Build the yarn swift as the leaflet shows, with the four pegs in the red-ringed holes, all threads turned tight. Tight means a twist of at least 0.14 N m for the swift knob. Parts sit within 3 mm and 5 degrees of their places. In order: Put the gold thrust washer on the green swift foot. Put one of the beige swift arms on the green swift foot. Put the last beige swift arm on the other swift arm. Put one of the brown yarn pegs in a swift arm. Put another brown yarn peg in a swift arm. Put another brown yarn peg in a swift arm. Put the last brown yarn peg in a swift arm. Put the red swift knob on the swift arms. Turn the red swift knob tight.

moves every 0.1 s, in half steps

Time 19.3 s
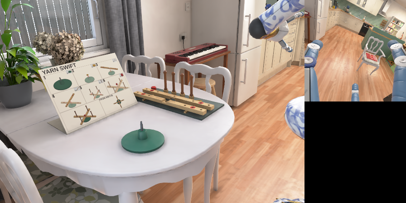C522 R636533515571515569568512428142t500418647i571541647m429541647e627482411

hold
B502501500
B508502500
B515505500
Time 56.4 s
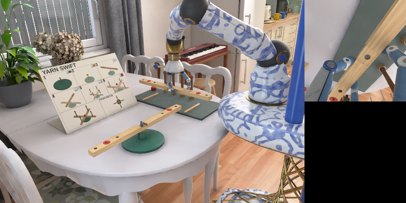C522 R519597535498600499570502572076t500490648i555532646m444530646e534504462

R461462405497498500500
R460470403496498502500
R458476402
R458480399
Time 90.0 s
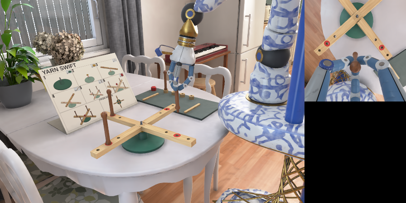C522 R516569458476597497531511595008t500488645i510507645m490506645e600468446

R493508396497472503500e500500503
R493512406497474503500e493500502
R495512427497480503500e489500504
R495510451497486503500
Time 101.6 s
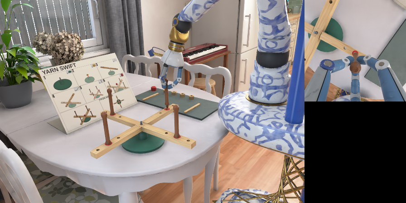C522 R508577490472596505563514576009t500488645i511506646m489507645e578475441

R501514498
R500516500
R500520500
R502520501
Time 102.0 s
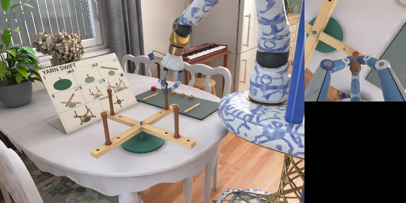C522 R508580490472596505563515576009t500488645i511506646m489507645e576475442

R500512500
hold
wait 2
Rt500508496i489493493m510494494
R500498500t500499500i499500500m501500500
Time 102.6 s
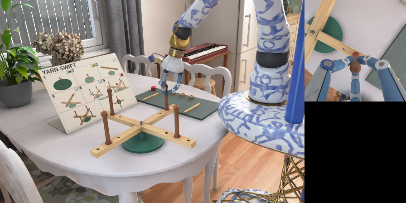C522 R508583490472596505563515576009t500488646i511507646m489507645e575476442

Ri501500500m499500500
R500498500t500499500i501501500m499501500
R500496500t500499499i501501499m499501499
R500492500t500498500i502501500m498501500
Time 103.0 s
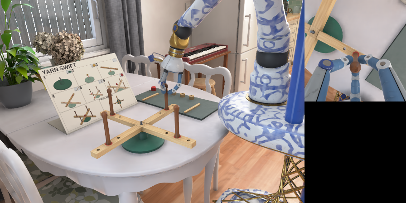C522 R508582490472596505563515576014t500486646i513508646m487508646e575476442

R500480500t500490500i508505500m492505500
R500464500t500485501i513507501m487507501
R503454500t500486501m488506501
R502448501502500501500m492504501
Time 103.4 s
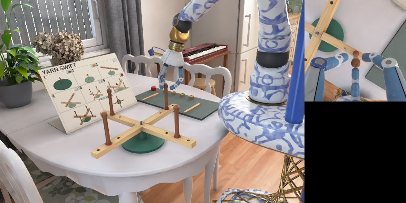C522 R508576490471596505563515577034t500474646i521513646m479513646e579474441

R499442502
R500442500500500503500i502501500
R500452500500500503500
R500462500
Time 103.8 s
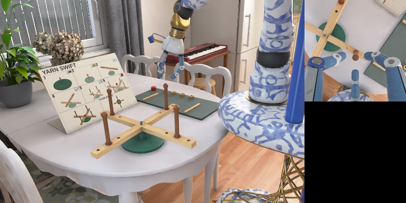C522 R508563490469595506562516577046t500469647i527515647m474515647e586473439

R500480500
hold
hold
R498500499502500501500 B501500500
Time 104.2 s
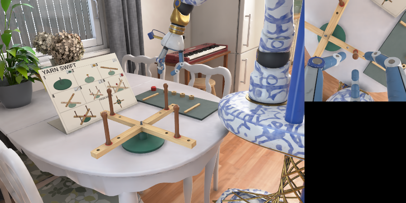C522 R508560490469595506562516577046t500469647i527516647m474515647e587473438

B507500500
R500500500500500500500 B517501500
B527501500
R497500503 B532501500
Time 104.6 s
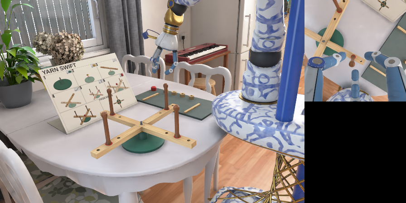C522 R501560495469595506562515577046t500469647i527516647m474515647e581474442

B531501500
B524501500
B514501500
hold
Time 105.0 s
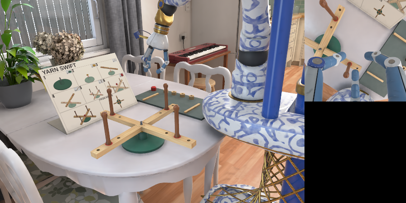C522 R494560500469595506562516577046t500469647i527516647m474515647e573474448

hold
hold
hold
hold
R500500503
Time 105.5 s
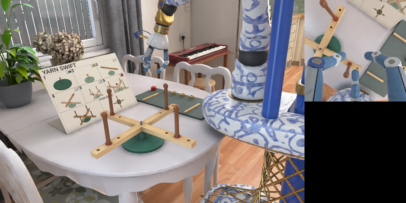C522 R494560500469595506562516577046t500469647i527516647m474515647e573474448

R500504524500496500500t500496500i503502500m496502500
R500508548503494500500
R500518572506492500500
R500528588506488500500
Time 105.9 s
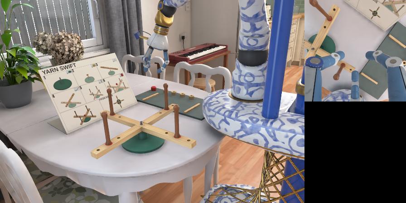C522 R494562510469595507559514580053t500465647i529517647m470517647e569471456

R500534596506486500500
R501538599508488499500
R500540596511488499500
R499544598511486499500
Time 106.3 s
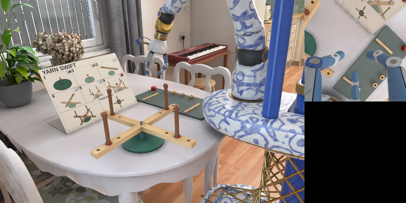C522 R494571531470595509551509586054t500465647i530517647m470517647e557472470

R499546598511488499500
R500546596511488499500
R502546595513488498500
R500546594513488498500
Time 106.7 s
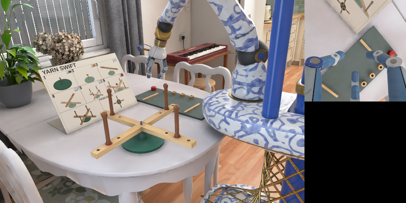C522 R494581552471595513542501591054t500465647i530518647m470517647e543479482

R500548594513488498500e437552551
R500548596512488495500e428568543
R499550595511488491500e426582544
R498550597506488487500e434590554
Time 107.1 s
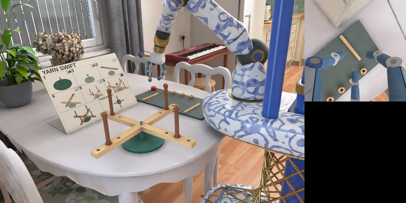C522 R494591571473595517535493594054t500465647i530518647m470517647e528494493

R496548598499488480500e446596573
R497548594493488475500e456610584
R497546585486488474500e475612595
R497538572483488477500e498600602
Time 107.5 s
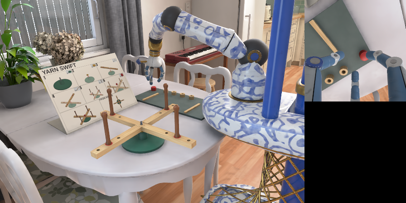C522 R493602593490599510523493597054t500465647i530518647m470517647e519517511

R502528552486492485500e503586578
R507518538489498491500e494608543
R500510518494498495500e488604519
R493508502e492558503
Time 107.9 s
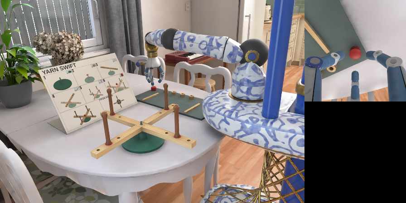C522 R495607601500600501520499598054t500465647i530518647m470517647e518538524

hold
hold
hold
R500504500
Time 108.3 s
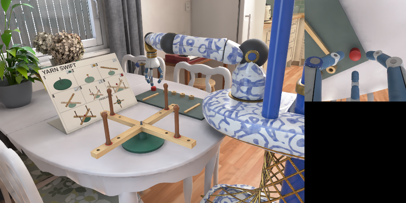C522 R494607601500600500518500598054t500465647i530518647m470517647e518540523

R500516500e502518501
R500532500e502534501
R500538500e500542500
R500534500e500536500
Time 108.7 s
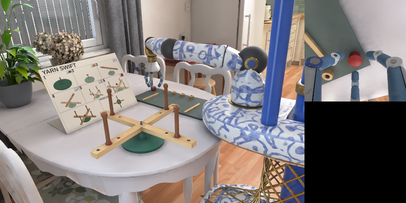C522 R494615601500600501518500598054t500465647i530518647m470517647e518546523

R500522500e500522500
R500508500
hold
hold
hold
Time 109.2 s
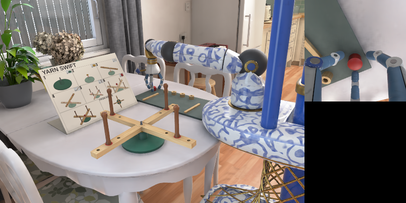C522 R494616601500600501518500598054t500465647i530518647m470517647e518549523

hold
R501498498498500499500t500506500i495497500m505498500
R501498496
Rt500506500m505497500
Rt500506500i495497500m504497500
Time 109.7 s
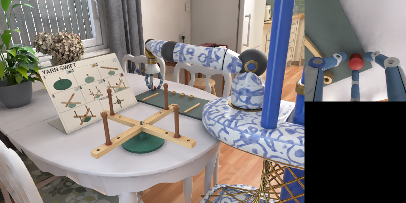C522 R494616600500600500518500598044t500471647i526515647m474515647e518549523

Rt500506500i495497500m504497500
Rt500506500m504497500
Rt500506500i495497500m505498500
Rt500506500i495497500m505498500
